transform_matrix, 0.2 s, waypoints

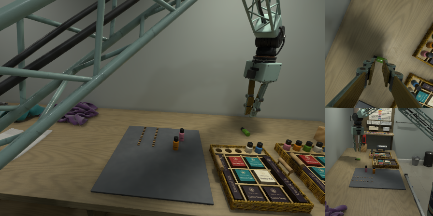R 643 -766 125, 0 0 -100, -99 -16 0, 24. Base. Camera -44 -252 442, 92 -10 -39, -10 -100 2
matrix: 0.160 -0.987 0.003 0.643 -0.987 -0.160 -0.002 -0.766 0.002 -0.003 -1.000 0.125; gripper: 0.024
base: 0.000 0.000 0.000

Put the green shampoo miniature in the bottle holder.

matrix: 0.304 -0.953 0.003 0.642 -0.953 -0.304 -0.001 -0.765 0.002 -0.003 -1.000 0.124; gripper: 0.038
